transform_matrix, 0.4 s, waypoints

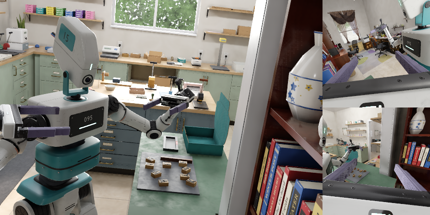R 332 -317 1329, 47 88 -7, 87 -48 -13, 128. L 364 211 1265, -1 -100 -8, -99 2 -10, 128. Base. Camera 1101 -1008 1704, -49 82 -29, 84 53 10
right matrix: 0.151 0.869 0.471 0.332 -0.001 -0.476 0.879 -0.317 0.989 -0.133 -0.071 1.329; gripper: 0.128
left matrix: -0.099 -0.995 -0.012 0.364 -0.075 0.019 -0.997 0.211 0.992 -0.098 -0.077 1.265; gripper: 0.128
base: 0.000 0.000 0.000

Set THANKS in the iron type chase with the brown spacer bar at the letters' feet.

right matrix: 0.149 0.869 0.472 0.330 -0.001 -0.477 0.879 -0.317 0.989 -0.131 -0.070 1.329
left matrix: -0.101 -0.995 -0.008 0.362 -0.075 0.016 -0.997 0.211 0.992 -0.101 -0.076 1.266
base: 0.012 0.000 0.017
